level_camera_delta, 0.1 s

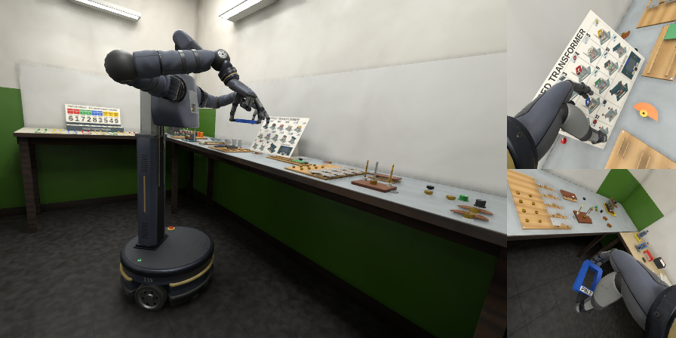R -31 -13 873, 0 100 0, 97 0 -22, 89, tips 15 -5 124, 24 98 125, 6 98 125, -10 43 56, -22 42 51. L 45 -3 1661, -1 100 0, -100 -1 -6, 85, tips 15 3 124, 24 -96 125, 7 -97 126, -10 -41 66, -21 -39 60. Base. Camera 1025, 2 19 98, 100 -8 0

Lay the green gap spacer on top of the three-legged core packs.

R499499500500500500485t501523502i500487502m500489500r500500500l500500500 L499500500500500500501t500500500i500501500m500500500l500500500 B515499430
